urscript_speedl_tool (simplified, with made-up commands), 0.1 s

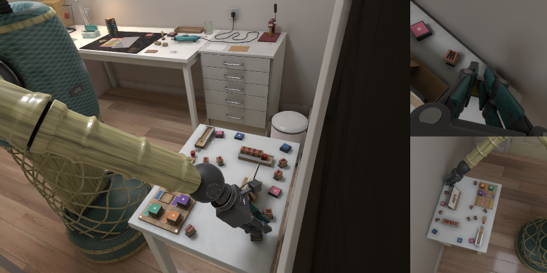R 86 614 348, 55 83 0, 1 -1 -100, 13. Base. Camera 1427, -6 64 77, 100 10 0

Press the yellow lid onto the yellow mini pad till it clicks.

speedl(in_tool([0.027, 0.005, -0.043, 0.02, -0.01, 0.01]), a=5)
rq_move(226)
set_base([0.000, 0.000, 0.00])
